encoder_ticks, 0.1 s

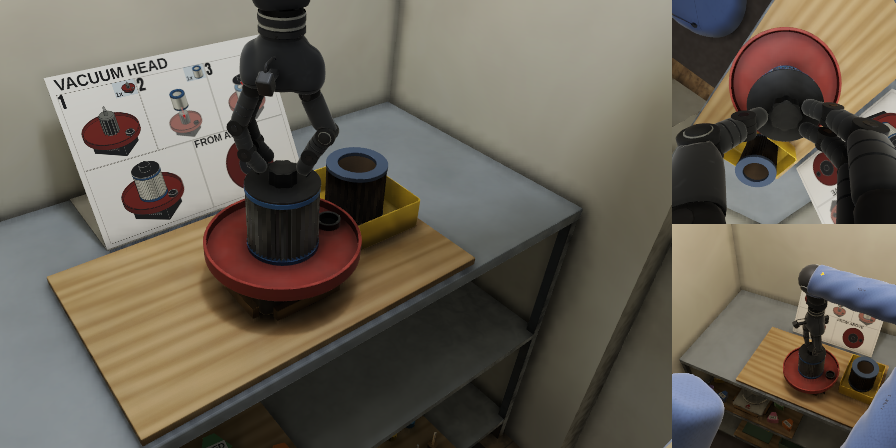R joints 121 19 -115 102 -70 26 133, 742 -11 246, -1 0 -100, 78 62 0, 39, tips 0 -31 177, 15 30 178, -15 30 178. Torso joints 617. Base. Camera 116 386 679, 63 -50 -59, -60 -80 5
3427,2261,740,3208,1249,2344,3558,39,0,-31,177,15,30,178,-15,30,178,617,0,0,2048

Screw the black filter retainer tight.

3474,2261,733,3218,1254,2386,3564,63,0,-47,177,15,45,178,-15,46,178,616,0,0,2048
